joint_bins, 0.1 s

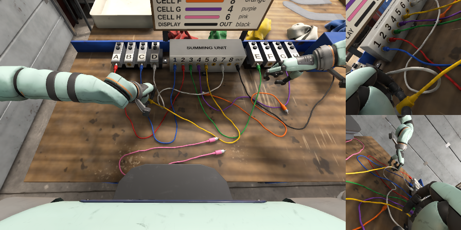R joints 38 88 -41 97 164 -73 -62, 430 -321 143, 4 29 -95, 14 94 30, 14, tips 14 21 91, 14 58 92, 5 36 62. L joints 70 56 -81 128 56 -78 98, 413 88 49, -1 0 -100, -91 41 1, 2, tips 13 -28 90, 16 -48 92, 6 -37 53. Torso joints 269. Base. Head 0 57. Camera 112 -2 526, 45 0 -89, 0 -100 0

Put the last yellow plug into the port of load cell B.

128 128 128 128 128 128 128 44 128 128 128 128 128 128 128 128 128 131 138 126 121 135 160 86 0 128 128 128 128 128 128 128 128 128 128 128 128 128 128 128
